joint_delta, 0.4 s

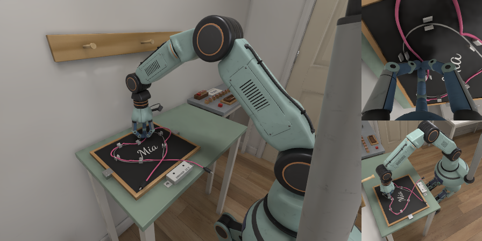R joints -7 29 85 -2 55 -130, 534 63 811, -1 0 -100, -74 67 1, 0, tips 0 -10 142, 6 3 141, -6 3 141. Torso joints 129. Base. Camera -10 448 1271, 56 -66 -50, -75 -66 3

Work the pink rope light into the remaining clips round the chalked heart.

R500507504500489500520t500492504i509506505m491506505 B500500500
